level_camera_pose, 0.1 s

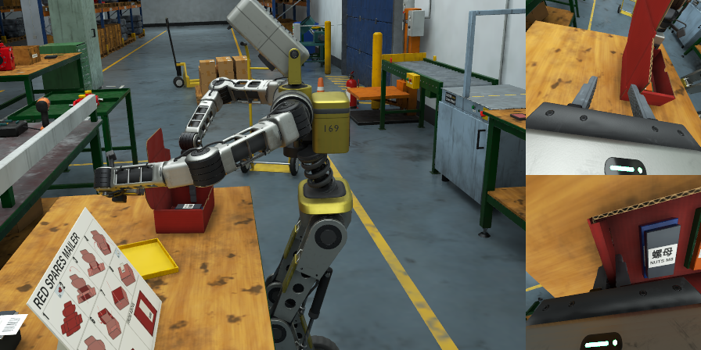R -269 680 1856, 0 100 0, -6 0 -100, 9. L -418 550 1573, 6 48 88, 100 1 -7, 56. Base. Camera 1514, -1 31 95, 100 3 0
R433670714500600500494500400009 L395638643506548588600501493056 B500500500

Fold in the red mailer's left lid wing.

R433670714500600500494500400000 L401638645505547588600500495056
